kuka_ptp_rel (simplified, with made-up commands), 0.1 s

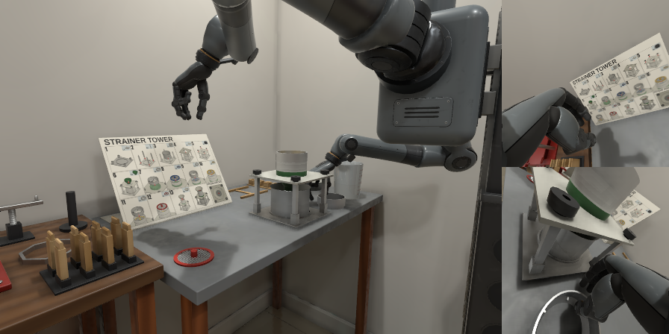R joints -19 37 -16 133 32 -64 -6, 409 -216 38, -1 -2 -100, 82 57 -2, 26, tips 17 26 124, 25 68 124, 6 68 124, -13 40 67. L joints 99 85 -92 124 69 -71 82, 585 227 335, -2 1 -100, -96 -28 1, 23, tips 17 -27 124, 25 -66 125, 6 -67 124, -13 -40 67. Torso joints 672. Base. Camera -35 775 312, 60 -79 -15, -80 -61 0

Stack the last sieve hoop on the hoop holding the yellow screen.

R: PTP_REL {A1 0.05, A2 0.01, A3 -0.01, A4 -0.04, A5 0.02, A6 -0.01, A7 0.01}
R: GRIP(25.4)
L: PTP_REL {A1 -0.01, A2 -0.05, A3 -0.01, A4 -0.07, A5 0.01, A6 0.02, A7 -0.02}
L: GRIP(22.9)
